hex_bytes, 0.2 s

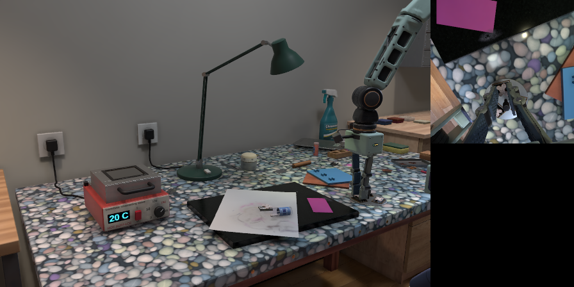R 437 392 1067, 1 100 0, -35 1 94, 21. Base. Camera 1176, 0 22 97, 100 0 0

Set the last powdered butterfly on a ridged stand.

7FF7FE805800800800C7B800800800
